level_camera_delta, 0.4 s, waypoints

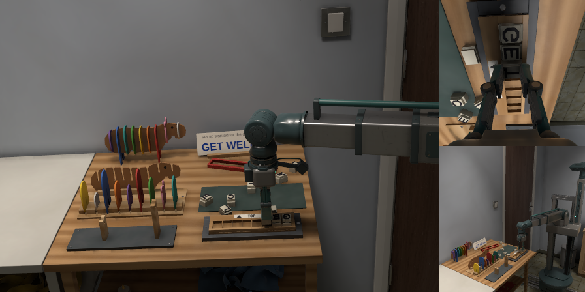R 56 830 1280, 1 100 0, -4 0 -100, 24. Camera 891, -3 45 89, 100 7 0

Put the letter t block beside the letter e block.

R500505500500500500476
